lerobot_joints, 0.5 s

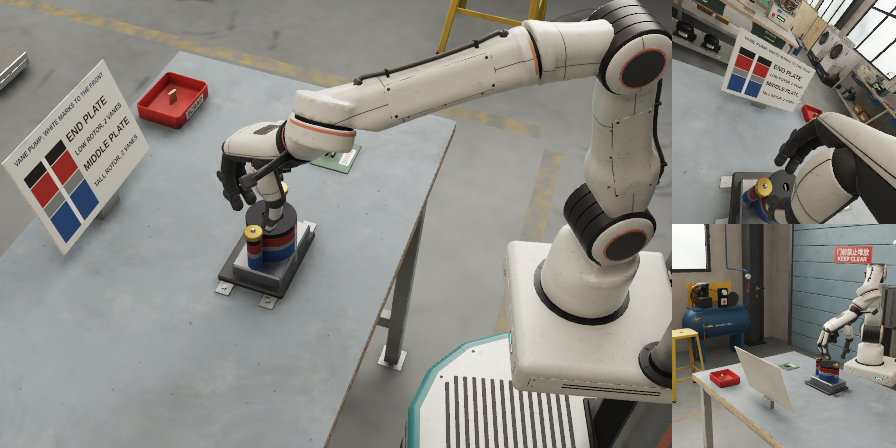R joints -18 7 97 -58 74 57, 636 69 164, 0 0 -100, 69 -72 0, 45, tips 21 33 176, 34 100 178, 8 99 178, -14 57 94, -30 55 84. Torso joints 403. Base. Camera 479 975 1097, 2 -69 -72, -100 -7 4
{"j1.pos": -17.8, "j2.pos": 7.1, "j3.pos": 97.3, "j4.pos": -58.1, "j5.pos": 73.9, "j6.pos": 57.1, "grip.pos": 33, "thumb_x.pos": 21.3, "thumb_y.pos": 33.4, "thumb_z.pos": 176.4, "index_x.pos": 33.8, "index_y.pos": 99.7, "index_z.pos": 177.9, "middle_x.pos": 8.4, "middle_y.pos": 99.3, "middle_z.pos": 177.9, "ring_x.pos": -13.8, "ring_y.pos": 57.0, "ring_z.pos": 93.7, "little_x.pos": -30.5, "little_y.pos": 55.3, "little_z.pos": 84.5, "t1.pos": 403.1, "forward.pos": 0.0, "left.pos": 0.0, "turn_left.pos": 0.0}

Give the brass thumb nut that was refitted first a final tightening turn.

{"j1.pos": -9.8, "j2.pos": -0.3, "j3.pos": 105.6, "j4.pos": -41.8, "j5.pos": 53.6, "j6.pos": 34.5, "grip.pos": 33, "thumb_x.pos": 21.5, "thumb_y.pos": 33.5, "thumb_z.pos": 176.4, "index_x.pos": 33.8, "index_y.pos": 99.6, "index_z.pos": 177.9, "middle_x.pos": 8.4, "middle_y.pos": 99.4, "middle_z.pos": 177.9, "ring_x.pos": -14.0, "ring_y.pos": 56.7, "ring_z.pos": 93.0, "little_x.pos": -30.2, "little_y.pos": 55.4, "little_z.pos": 84.5, "t1.pos": 403.1, "forward.pos": 0.0, "left.pos": 0.0, "turn_left.pos": 0.0}
